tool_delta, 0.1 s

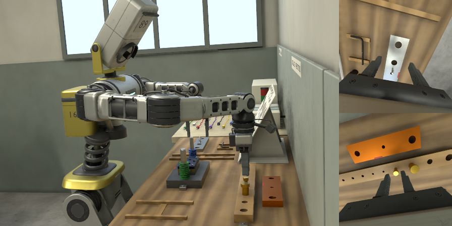R 209 401 1269, 1 100 0, -21 0 -98, 30. L 102 417 1902, 0 100 -1, -97 0 23, 74. Base. Camera 485, -1 16 99, 100 7 0

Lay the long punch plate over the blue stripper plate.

R500500500 L462502508500499498500 B500500500
